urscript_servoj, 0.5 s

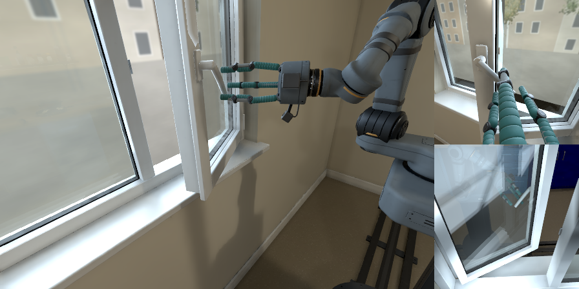R joints 1 -79 0 130 -135 74 69, 536 350 1363, 91 41 -1, 29 -63 72, 63. Torso joints 823. Base. Camera 161 769 1459, 65 -62 -44, -72 -70 -6
servoj([0.0138, -1.3771, -0.0049, 2.2727, -2.3611, 1.2902, 1.2128])
rq_move(130)
set_torso([0.823])
set_base([0.000, 0.000, 0.0000])

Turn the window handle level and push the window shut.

servoj([0.0354, -1.3220, 0.0441, 2.2137, -2.3991, 1.2141, 1.2609])
rq_move(253)
